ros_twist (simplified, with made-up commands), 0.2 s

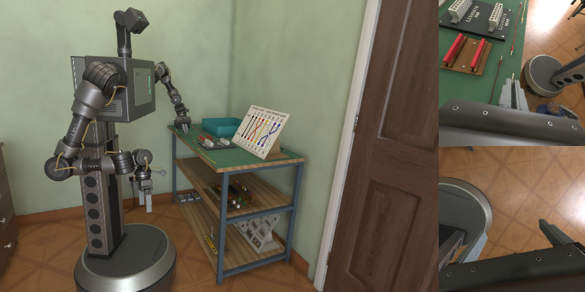R 225 -274 702, 11 -19 -98, 56 -80 22, 110. L 222 567 829, 34 -61 -72, -88 -48 -1, 5. Base. Camera 592 -1206 1265, -6 96 -28, 100 8 5

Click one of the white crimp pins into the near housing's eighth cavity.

right_twist: {linear: {x: 0.000, y: 0.000, z: 0.000}, angular: {x: 0.00, y: 0.00, z: 0.00}}
right_gripper: {position: 0.110}
left_twist: {linear: {x: 0.008, y: 0.044, z: 0.192}, angular: {x: 0.04, y: -0.11, z: -0.01}}
left_gripper: {position: 0.000}
cmd_vel: {linear: {x: 0.000, y: 0.000}, angular: {z: 0.00}}
